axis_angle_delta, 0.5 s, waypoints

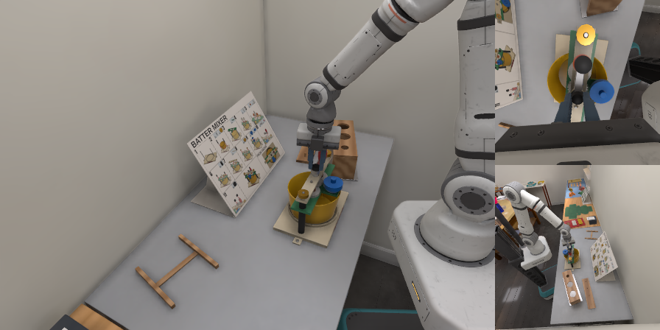R 355 -216 190, 1 1 -100, -98 22 -1, 19. Base. Camera 469 514 741, 9 -80 -60, -100 -7 -7

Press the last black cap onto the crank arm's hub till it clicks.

position: 0.0 0.0 -0.7; rotation: 0.10 0.99 -0.03 0.2; gripper: 0.0
